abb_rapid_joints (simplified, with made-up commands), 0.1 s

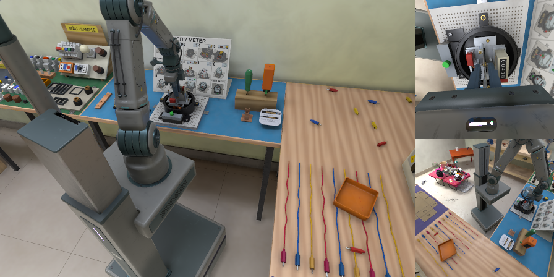R joints -26 18 -8 122 4 40 -90, 444 134 106, 0 0 -100, 96 27 0, 14. Torso joints 455. Base. Camera -325 -520 824, 58 38 -72, 50 -87 -6
MoveAbsJ [-25.8,18.4,-7.6,121.9,3.8,40.1,-89.8], v10, fine, tool0;
g_MoveTo 14.2;
Set_torso [455.3];
Set_base [0.0,0.0,0.0];

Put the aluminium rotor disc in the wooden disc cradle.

g_MoveTo 0.2;
